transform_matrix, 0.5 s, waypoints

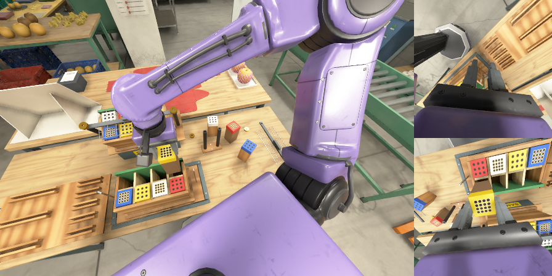R 348 -28 287, 0 0 -100, 28 96 0, 51. L 310 383 322, 0 0 -100, 94 35 0, 26. Base. Head -31 57. Camera 111 -36 665, 47 -28 -83, -51 -86 0
right matrix: -0.959 0.282 0.003 0.348 0.282 0.959 0.004 -0.028 -0.001 0.004 -1.000 0.287; gripper: 0.051
left matrix: -0.346 0.938 0.000 0.310 0.938 0.346 -0.001 0.383 -0.001 0.000 -1.000 0.322; gripper: 0.026
base: 0.000 0.000 0.000
head: -0.536 0.987

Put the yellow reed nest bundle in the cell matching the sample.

right matrix: -0.959 0.282 0.003 0.347 0.282 0.959 0.004 -0.029 -0.001 0.004 -1.000 0.271; gripper: 0.047
left matrix: -0.346 0.938 0.000 0.310 0.938 0.346 -0.001 0.383 -0.001 0.000 -1.000 0.323
